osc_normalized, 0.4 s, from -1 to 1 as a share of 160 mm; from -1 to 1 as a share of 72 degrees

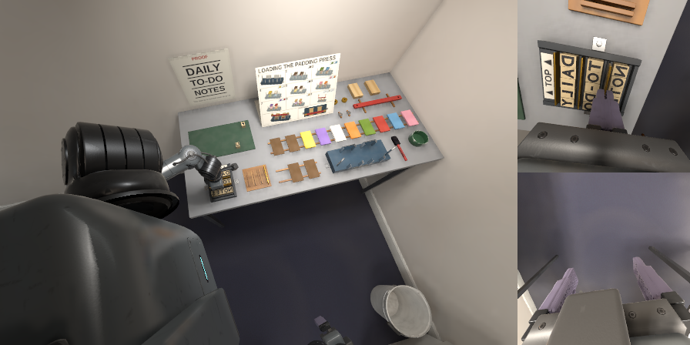R 274 -281 956, 0 0 -100, 0 -100 0, 94. L 133 379 868, 0 0 -100, -19 -98 0, 2. Base. Head 66 69. Camera 183 51 1739, 15 33 -93, 91 -41 0

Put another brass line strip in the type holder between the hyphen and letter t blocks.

[0.000, 0.000, 0.000, 0.000, 0.000, 0.000, -1.00, -0.002, -0.001, -0.025, -0.003, -0.007, 0.005, 1.00, 0.000, 0.000, 0.000, 0.000, 0.000]
